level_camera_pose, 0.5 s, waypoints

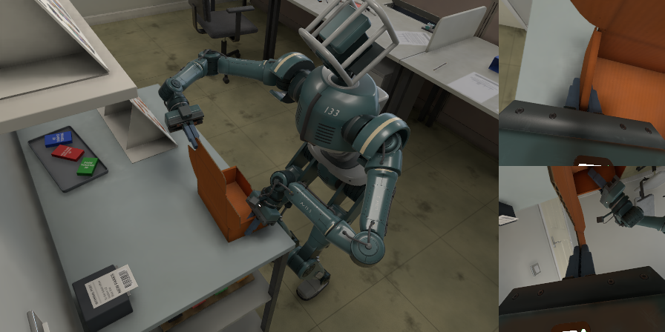R -110 726 835, 47 35 -81, 87 -2 50, 2. L 57 958 696, -46 85 -26, -50 0 87, 9. Base. Camera 983, 5 70 72, 100 -7 0
R472682459547535419587498550002 L514739424454585474450500587009 B500500500

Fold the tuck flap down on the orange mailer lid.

R476682461537532413582533547000 L514740424453584474450499587008
